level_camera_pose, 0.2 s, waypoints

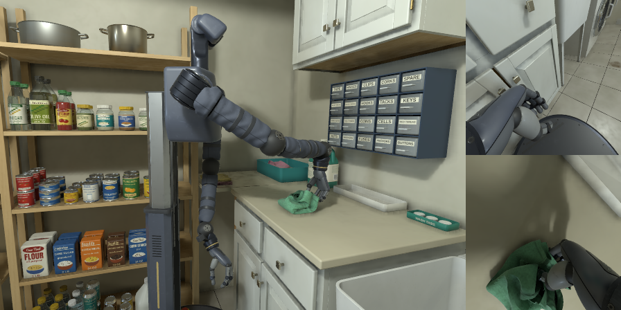R 326 340 1121, -64 74 -20, 70 67 23, 5, tips 16 41 123, 21 61 125, 4 62 124, -12 59 122, -28 60 109. L -52 674 1020, -17 93 -33, -96 -7 27, 25, tips 15 -27 124, 21 -67 125, 4 -67 125, -12 -67 122, -28 -69 109. Base. Camera 1286, 0 13 99, 100 -1 0
R582585530436574480570567523005t500500500i500500500m500500500r500500500l500500500 L487668505483593467404493527025t500500500i500500500m500500500r500500500l500500500 B500500500

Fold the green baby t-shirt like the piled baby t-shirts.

R582585530436574480571567523000t501507497i500494498l500501500 Li500501501
